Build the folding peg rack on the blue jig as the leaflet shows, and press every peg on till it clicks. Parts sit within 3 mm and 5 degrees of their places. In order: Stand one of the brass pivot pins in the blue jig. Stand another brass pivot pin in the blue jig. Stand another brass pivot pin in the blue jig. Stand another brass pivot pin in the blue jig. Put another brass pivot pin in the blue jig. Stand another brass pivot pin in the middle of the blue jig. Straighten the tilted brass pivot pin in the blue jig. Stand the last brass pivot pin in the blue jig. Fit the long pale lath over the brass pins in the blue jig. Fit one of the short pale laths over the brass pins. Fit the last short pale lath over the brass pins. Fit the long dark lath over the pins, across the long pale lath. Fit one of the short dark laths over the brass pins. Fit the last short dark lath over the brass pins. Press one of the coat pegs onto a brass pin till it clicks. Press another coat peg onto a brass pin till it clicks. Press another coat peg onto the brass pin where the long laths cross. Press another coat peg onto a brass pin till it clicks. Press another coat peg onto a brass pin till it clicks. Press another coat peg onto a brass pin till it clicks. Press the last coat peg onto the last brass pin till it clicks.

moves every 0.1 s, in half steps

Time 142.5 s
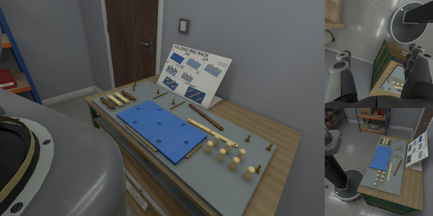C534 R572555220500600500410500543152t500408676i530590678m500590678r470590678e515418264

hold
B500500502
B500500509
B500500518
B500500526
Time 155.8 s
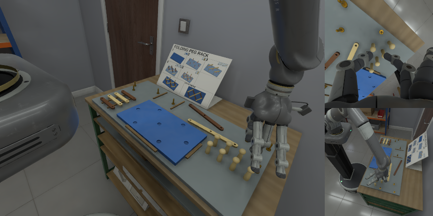C534 R581589341498600492481492402025t500473675i530624658m500521677r470624657e516450325

R538532476500472500500t500511497i500498501m500485495r500498501
R536534480500472500500t500500501i500502498m500505502r500502498
R532534484501474499500t500506499i500499501m500493498r500499501
R525532485500480497500t500497502i500502499m500508504r500502499
R514526489500488497500m500506502e515522486
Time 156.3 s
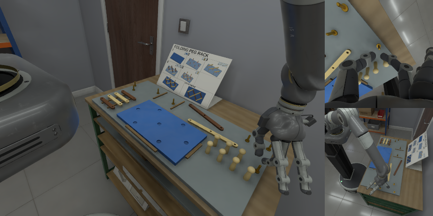C534 R590599335500600492506492400012t500479675i530624658m500514676r470624658e523460321

R509518495500494500500m500507502
R503508497500498500500
R500502500
hold
hold
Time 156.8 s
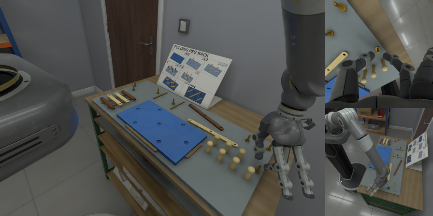C534 R591601335500600492508492401021t500476676i530625657m500521678r470625657e524462319

hold
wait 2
R500508500
R500518500
R500528500
R500532500t500505500m500496500
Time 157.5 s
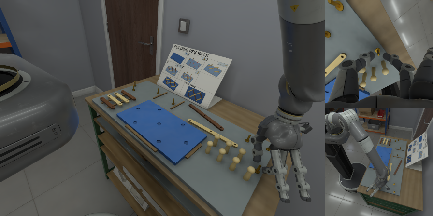C534 R591605334500600492508492401021t500476676i530625657m500521678r470625657e525465320

R500528500
R499520499t500505500m500495500
R500508500t500505500m500495500
Rt500505500m500495500
Rt500505500m500495500
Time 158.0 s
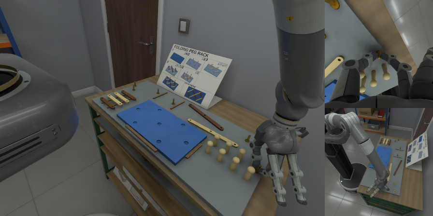C534 R591609335500600492508492401007t500484676i530625657m500514678r470625657e526468320

Rt500505500m500495500
Rt500502499m500498499
Rt500504498i500498502m500493497r500498502
Rt500507496i500493506m500488494r500493506
Rt500508496i500491508m500487494r500491508
R500498500t500508497i500492507m500487495r500492507
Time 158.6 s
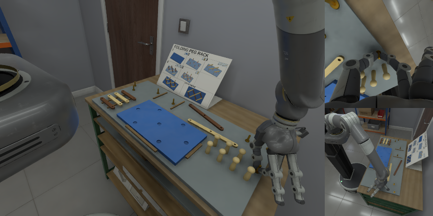C534 R591609334500600492508492401003t500486675i530619662m500512677r470619662e526468320

R500488500i500492506r500492506
R500476500i500492506r500492506
R497458500
R493444501500498500500
R478436509500494500500
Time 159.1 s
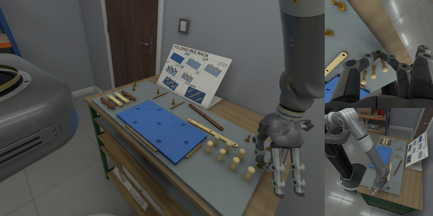C534 R590600335501600492509492401003t500486676i530609670m500512678r470609670e523461320

R458438520500492500500
R438452531500488500500i500499501r500499501e463438507
R421470539499484501500e461444512
R412486541499484501500
R408494542499486501500
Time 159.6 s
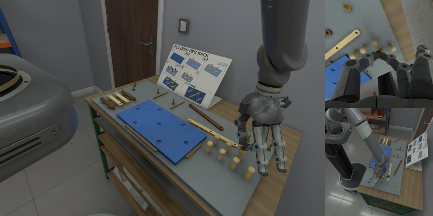C534 R572589343502600492521492403003t500486676i530608671m500512678r470608670e513445323

R407498541500488503500
R408500542501486501500
R410502541500486500500
R410502541499486501500
R414510543500486503500e472486529
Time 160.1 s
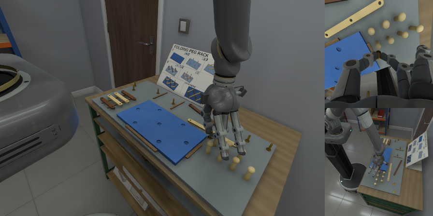C534 R547589355503600492534492406003t500486676i530608670m500512678r470608670e501436332

R420520540501486501500e479496530
R440530529500490500500e486508535
R460536519499494501500
R477534511
R491526503
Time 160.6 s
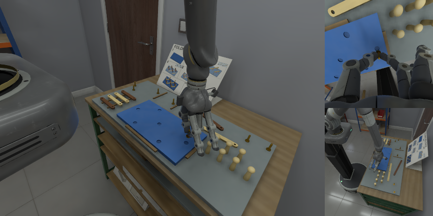C534 R532597362503600492541492409003t500486676i530608670m500512678r470608670e499439341

R497514500
hold
hold
R501498499
hold
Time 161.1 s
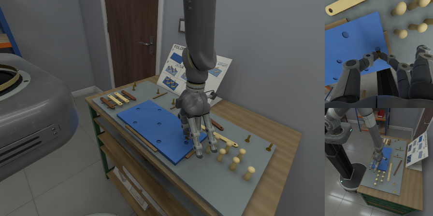C534 R531599362503600493541492409003t500486676i530608670m500512678r470608670e499440342

hold
hold
R500508500
R500516500500500497500
R500522500
R500524500
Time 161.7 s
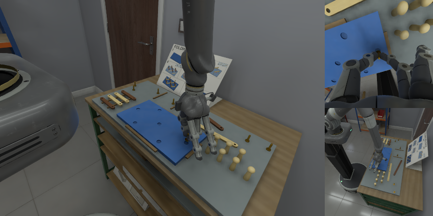C534 R532602362504600493541492409003t500486676i530608670m500512678r470608670e500442344

R499520499
R500514500
R500510500
R499510501t500506498m500490496
Rt500502499m500497499
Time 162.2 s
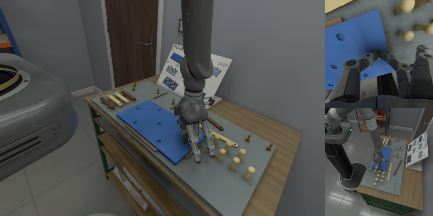C534 R531607362504600493541492409003t500486676i530608670m500512678r470608670e501445346

Rt500499500m500501500
Rt500498500m500502500
Rt500497500m500503500
Rt500496500m500504500
Rt500492500i500508494m500507500r500508494
